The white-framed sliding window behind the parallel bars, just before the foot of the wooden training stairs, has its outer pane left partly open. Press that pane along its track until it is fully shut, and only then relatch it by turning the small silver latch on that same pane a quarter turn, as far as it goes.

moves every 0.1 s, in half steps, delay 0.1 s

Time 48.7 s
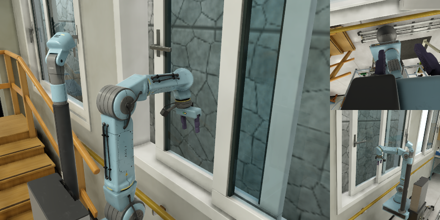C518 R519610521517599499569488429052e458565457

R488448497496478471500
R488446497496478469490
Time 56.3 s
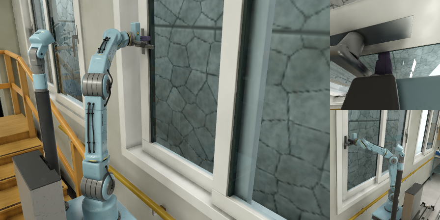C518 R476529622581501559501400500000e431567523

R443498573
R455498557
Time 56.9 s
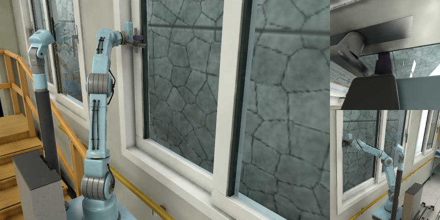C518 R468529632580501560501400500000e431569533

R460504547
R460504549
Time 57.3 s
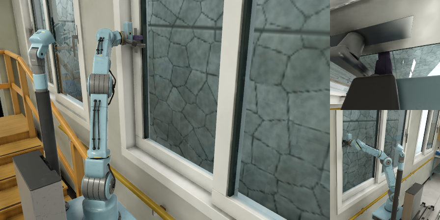C518 R468529633581501558501400500000e430570534

R467504538
R476502527
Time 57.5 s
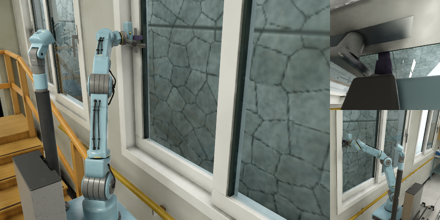C518 R468529633581501559501400500000e430569533

R492500503
R507498477
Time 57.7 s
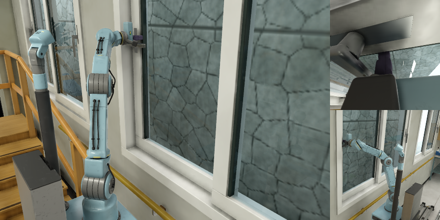C518 R468529633579500561500400500000e431568530

R511496443
R514494417
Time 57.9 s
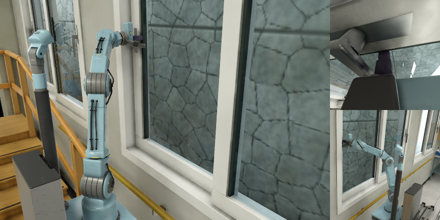C518 R469529628578500562500400500000e430567523

R518496424
R519502442
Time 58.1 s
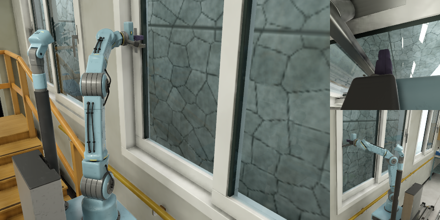C518 R471528619578500562500400500000e429565514

R519512460
R513522477
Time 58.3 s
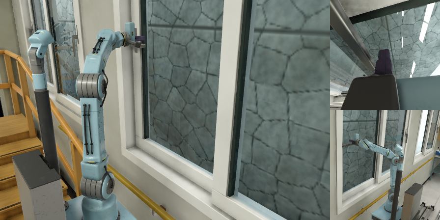C518 R473530614578500562500400500000e428565508

R507532493
R502538500
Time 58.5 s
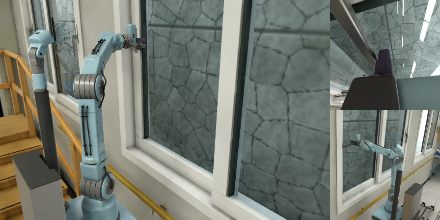C518 R474533613578500562500400500000e427565506

R498548502
R495570507
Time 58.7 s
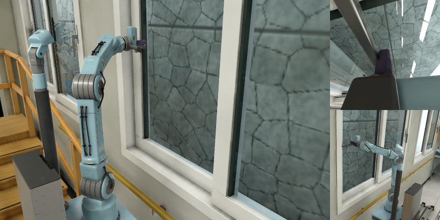C518 R474536613578499562499400499000e426565504

R488578517
R481580526
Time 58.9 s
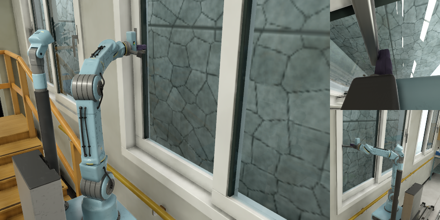C518 R473543614578499562499400499000e426565503

R473576535
R464574546
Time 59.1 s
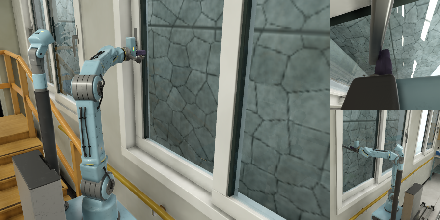C518 R471550616579499562500400498000e426565504

R457566555
R452558565
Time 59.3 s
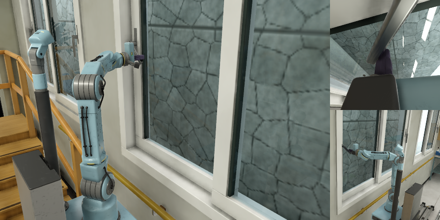C518 R469556619579499561500400499000e427565507

R447546568
R447534568498496500500
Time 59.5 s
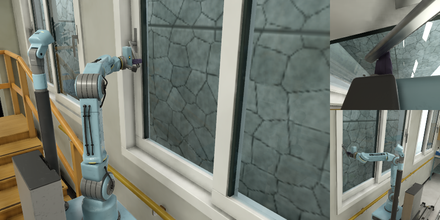C518 R465560624579500561500400500000e428565512

R454520561
R461510552
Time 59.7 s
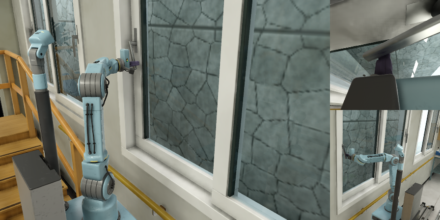C518 R461563629579500561500400500000e428566517

R466504544
R469500540
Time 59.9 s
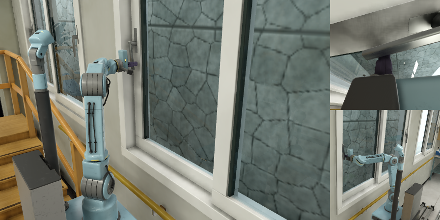C518 R459564631579500561500400500000e429566519

R471500537
R474498533
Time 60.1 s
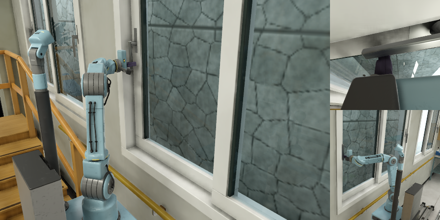C518 R458564633579500561500400500000e429566522

hold
R478498530
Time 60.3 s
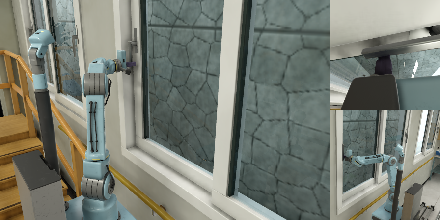C518 R458564633579500561501400500000e429567522

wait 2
R486496518
R491496507500496498517
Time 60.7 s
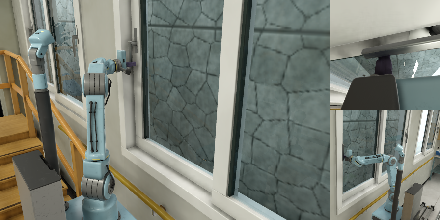C518 R458564633579500561500400500000e429566522

R490496487
R482494464500500500540
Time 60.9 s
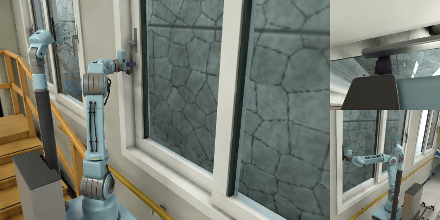C518 R457564633578500562500400500003e428566519

R461494443500500500540
R441498440500500500540
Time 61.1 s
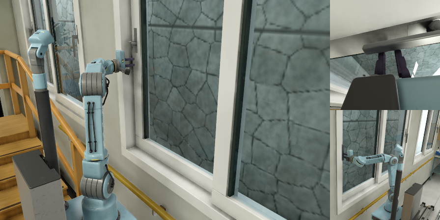C518 R455563628578500562500400500035e427565514

R432500445500500500530
R436500450
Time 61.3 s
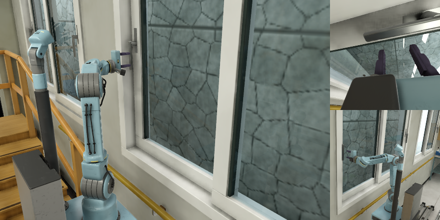C518 R447563621578500563500400500064e425565508

R456500462
R473500476
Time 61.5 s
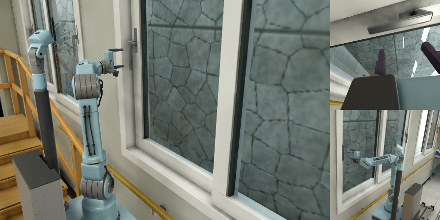C518 R441563616578499563499400500072e424565505

R487500490
hold
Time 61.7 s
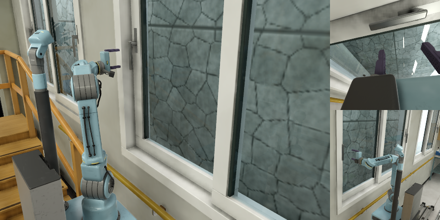C518 R439563614578500563500400500072e424565504

hold
hold
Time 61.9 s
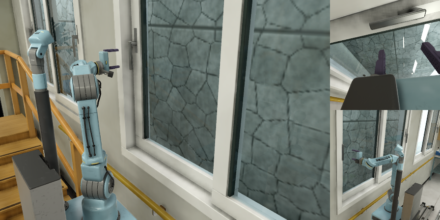C518 R439563614578500563500400500072e424565504

hold
hold
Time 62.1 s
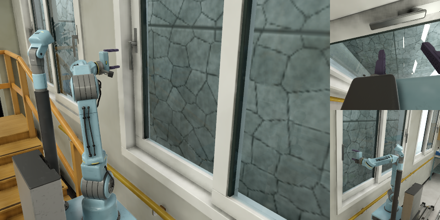C518 R439563614578500562500400500072e424565504

hold
hold
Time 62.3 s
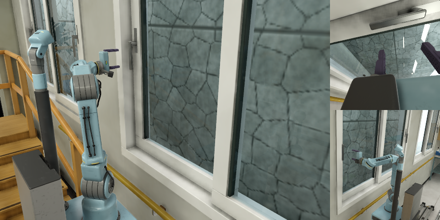C518 R439563614578500562500400500072e424565504

hold
hold
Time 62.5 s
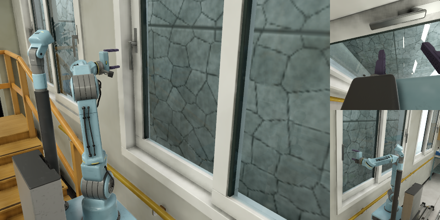C518 R439563614578500562500400500072e424565504

hold
hold
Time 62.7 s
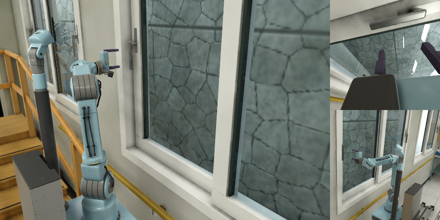C518 R439563614578500562500400500072e424565504

done
